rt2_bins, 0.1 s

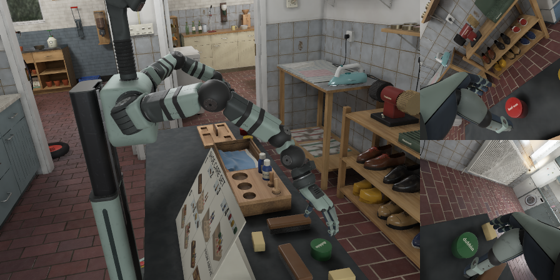R 595 -485 110, -1 0 -100, 51 -86 -1, 81, tips 12 -10 103, 18 89 104, 3 89 105, -11 91 102. L 558 494 103, 0 0 -100, -97 -26 0, 72, tips 12 3 104, 18 -82 106, 3 -82 106, -11 -82 103. Base. Camera 251 -1259 728, 6 92 -39, 99 -10 -8

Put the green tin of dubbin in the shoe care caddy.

0 128 127 127 128 129 126 0 128 128 128 128 128 128 128 128 128 128 128 128 128 128 128 128 128 128 27 128 128 128 128 128 128 128 128 128 128 128 128 128 128 128
